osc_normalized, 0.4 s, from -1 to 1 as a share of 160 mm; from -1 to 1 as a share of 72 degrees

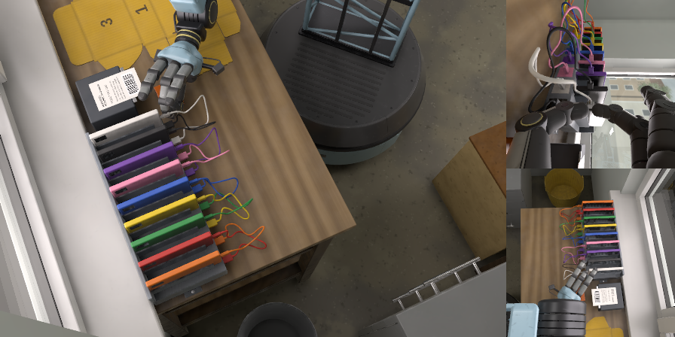R 620 -294 830, 99 16 -3, 4 -3 100, 4, tips 0 -15 158, 30 95 176, 0 12 161, -30 94 177. Camera 1074 107 2052, -31 -13 -94, -38 92 0

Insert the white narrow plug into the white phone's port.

[0.028, -0.029, -0.002, 0.001, 0.001, -0.005, 1.00, 0.000, 0.000, 0.000, 0.000, 0.000, 0.000, 0.000, 0.000, 0.000, 0.000, 0.000, 0.000]
